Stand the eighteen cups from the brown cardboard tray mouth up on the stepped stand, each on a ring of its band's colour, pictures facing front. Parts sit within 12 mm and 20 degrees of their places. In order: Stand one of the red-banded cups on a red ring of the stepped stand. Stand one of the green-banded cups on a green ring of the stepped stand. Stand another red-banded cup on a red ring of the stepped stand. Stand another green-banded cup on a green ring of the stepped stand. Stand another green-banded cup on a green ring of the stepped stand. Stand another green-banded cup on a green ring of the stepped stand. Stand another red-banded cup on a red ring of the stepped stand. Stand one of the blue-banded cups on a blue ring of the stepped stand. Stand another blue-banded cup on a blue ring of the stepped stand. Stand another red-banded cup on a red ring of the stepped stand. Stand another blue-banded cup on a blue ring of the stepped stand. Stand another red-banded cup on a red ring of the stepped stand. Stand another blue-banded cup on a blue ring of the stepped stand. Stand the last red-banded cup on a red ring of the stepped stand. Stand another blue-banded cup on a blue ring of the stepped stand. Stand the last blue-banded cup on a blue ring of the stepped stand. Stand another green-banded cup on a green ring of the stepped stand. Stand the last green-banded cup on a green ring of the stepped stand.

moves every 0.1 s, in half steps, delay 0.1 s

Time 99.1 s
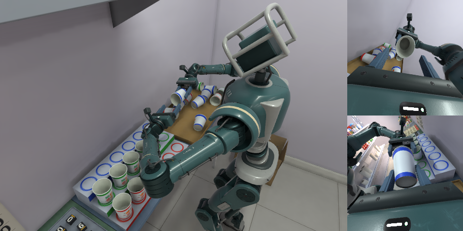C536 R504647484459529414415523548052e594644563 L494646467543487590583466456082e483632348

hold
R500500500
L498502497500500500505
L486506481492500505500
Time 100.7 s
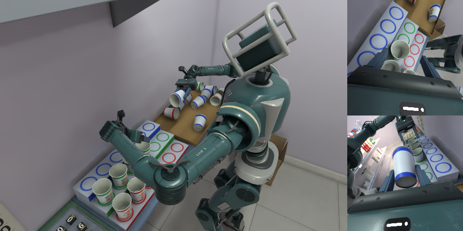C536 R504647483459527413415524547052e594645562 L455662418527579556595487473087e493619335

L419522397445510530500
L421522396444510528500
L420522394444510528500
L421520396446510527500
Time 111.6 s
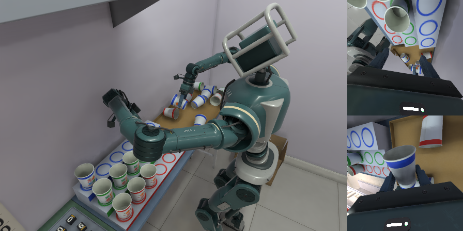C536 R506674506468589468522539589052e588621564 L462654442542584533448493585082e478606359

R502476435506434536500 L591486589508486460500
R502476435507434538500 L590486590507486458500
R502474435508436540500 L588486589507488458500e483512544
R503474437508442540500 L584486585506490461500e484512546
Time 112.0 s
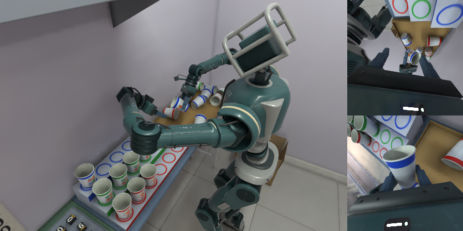C536 R507668491463582456465532588052e586623564 L482651461562567542440506580082e475608367

R503478444506458532500 L567490569504492472500e488508541
R503480448504474521500 L549492552503494482500
R503488470502488511500 L527498528
hold
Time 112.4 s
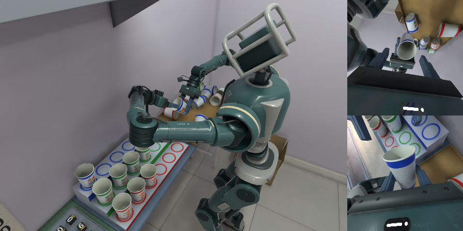C536 R508664481460576449438518576052e582624563 L494649473570554546438515577082e472609376

R500500500
hold
L501500502
L510506505
L520514509502500499500
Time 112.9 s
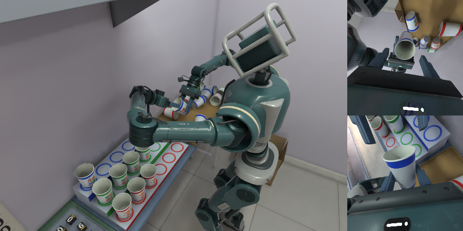C536 R508664479460575448436518575052e582624563 L496649475571553546438515577082e472609377

L527520514
L529520517
L527518516
L522514512500500500476
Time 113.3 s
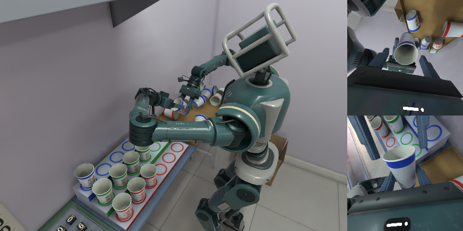C536 R508664479460575448437518575052e582624563 L502653478571553547438515577082e471611379

L511508507
hold
hold
hold
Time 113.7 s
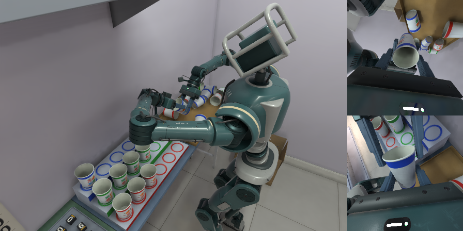C536 R508664479460575448436518575052e582624563 L504654479571553547438515577062e471611380

hold
R498498501500500500523
hold
hold
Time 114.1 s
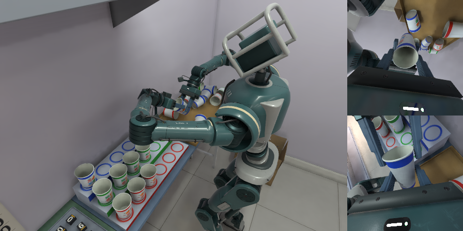C536 R508664479460575448436518575052e582624563 L504654479571553547438515577060e471611380

hold
hold
hold
R501498502 L497500499
R507484512 L482488490
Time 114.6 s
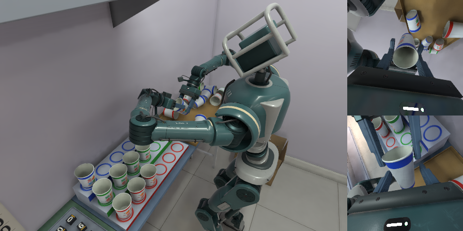C536 R508663479460575448436518575074e582624563 L504654479571553547438515577060e471611380

R514470529503498501506 L461476475498498501500
R506484551513484506500 L433478450489494505500
R490510567525464513500 L413490429480488510500
R478526570533450519500e504502502 L399502417474482514500
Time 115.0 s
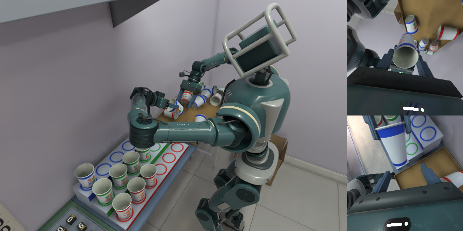C536 R509660488461578450430510571080e587622564 L493650471568557546435517574060e472609375

R477532564539442521500 L394510410469478519500
R478536559542438521500 L396512409469476519500
R478536556538436519500 L397514411469474519500
R477536557537434517500 L396516409471474521500
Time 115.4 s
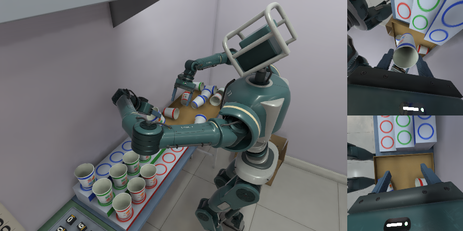C536 R504667502469586459407482533080e586624564 L470652452552574543421522557060e476605364

R477536557536432515500 L395516408473472521500
R477536557535432514500 L393514409474470523500e516488476
R477536557534430512500 L393512409476470522500
R477536557530430510500e469500489 L393512409477470524500e511508479
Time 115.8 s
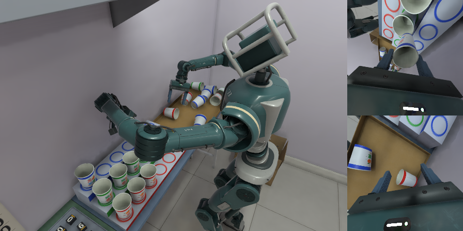C536 R499675514478592469407471478080e581626562 L448655433530588536408518535060e480603357

R477536557529428508500e468498487 L392514407480468524500e505514482
R476534555527428505500 L393518409483468525500e504508488
R477532554524432504500 L399522414484470524500e503504493
R480530548518448503500 L429532439489478516500
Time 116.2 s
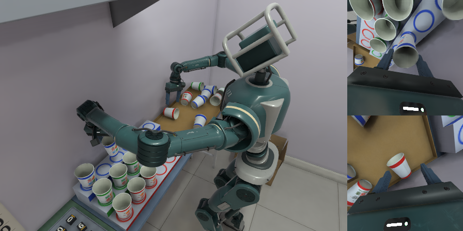C536 R494683526488597479434476428080e574626560 L425659413507596528401504510060e481605354

R483524541510466501500 L460540466494488509500
R489514524506482501500 L482530486
R496506509503494501500
L500500500499500503500
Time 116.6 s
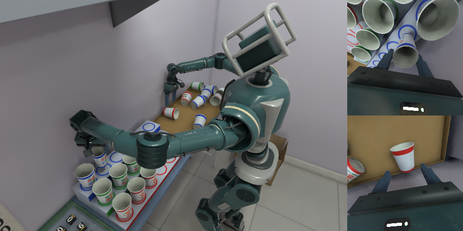C536 R491687533491598484453481414080e570627557 L417665406500597525400499502060e481607354

hold
hold
R496526490 L502510499
R493554485500502500500 L503522498499500498500
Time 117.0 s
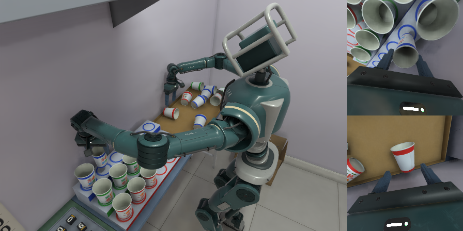C536 R491688533491598484452482414080e569628557 L417665406499597524400498502060e481607353

R492574484 L502530499496500498500
R494578487 L500532500496500498500
R496562490 L502528499
R497540495501500502470 L502524499500500500522
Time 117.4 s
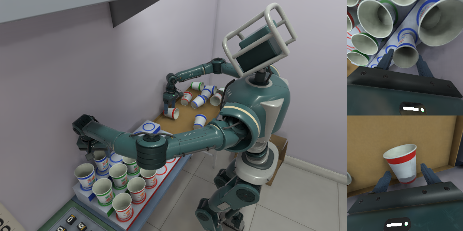C536 R489703530492598484452482414080e567634555 L418671406500597522400500502060e480608354

R498520497
R499508498 L500504500
R500500500500500500500
hold
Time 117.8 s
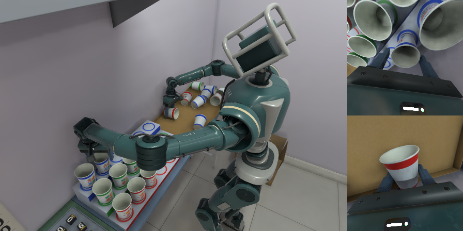C536 R489707530491598484452482414062e566637554 L418674406500597522400500502082e480609354

hold
R498498501 L500496500
R499486503 L500474500
R502474503 L502448503503506501500
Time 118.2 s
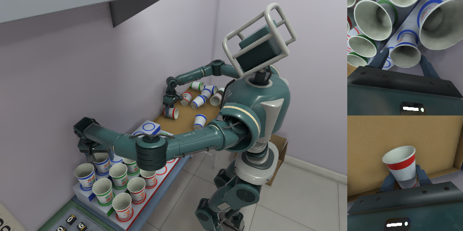C536 R489707530491598484452482414052e566637554 L418673406500597522400500502082e480609354

R503460505 L522438517505530504500
R506450506 L545444533509556506500
R512438497496506498500 L557460547511570510500
R518436484491514494500 L563474552515574512500
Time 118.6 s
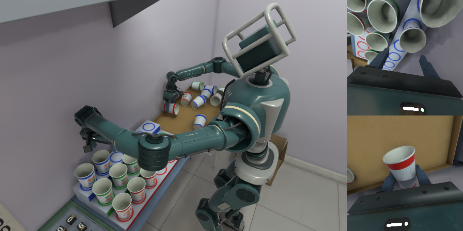C536 R490697531491598484451482415051e567633556 L424661411504596527405495530082e482607352

R521444473486524490500 L566482553516574514500
R524454466482532486500 L565488551517574515500
R525460461480536484500 L566490553520574516500
R527466457481536481500 L565490551520572516500e502502496
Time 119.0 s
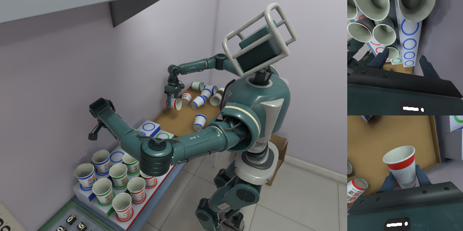C536 R495686524495596474434477428051e570629558 L438657422510593534437479575082e483608349

R528468454480534479500e508488505 L565492551521572518500e502500496
R526468455482534478500 L566492553523570521500
R527468452482536478500 L566490553524570523500
R527472452482534478500 L565490551524570523500
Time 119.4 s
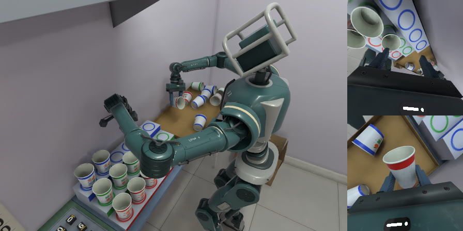C536 R501678514501592462414481452051e572627559 L453655434516589542489460591082e484609348

R527474452482532476500 L566490553527568524500
R526472451483532473500 L566490553529568527500
R525470449483532473500 L565490551530566529500e495500508
R525470449485532472500 L566490553530566529500
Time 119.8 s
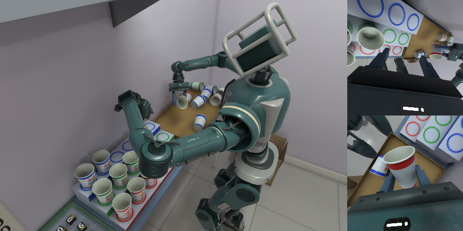C536 R506672504506586449403493477051e573626559 L467653445522584549542447573082e483611349

R522472448486530471500 L566488553531566530500
R519474448486530471500 L565488551532564532500
R514476447485528469500 L564490550533562534500
R509478447485528469500e487494494 L565490551535560533500
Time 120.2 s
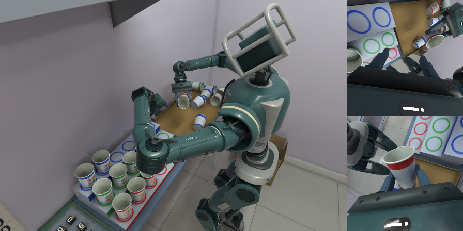C536 R511666492511578438401514500051e573626559 L482650456528579555581450530082e480611353

R497486450489524474500 L565490551536558534500e486498527
R485492457492516479500 L560490547533552534500e486496530
R482498464494510487500 L554490542526542526500
R486500474497506495500 L545494533518526517500
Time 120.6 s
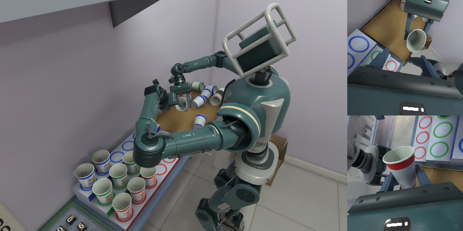C536 R510663482515570430406533513051e569625557 L496648467533572560594472482082e477611359

R492500486499502498500 L524496520510512508500
L509498506
hold
hold
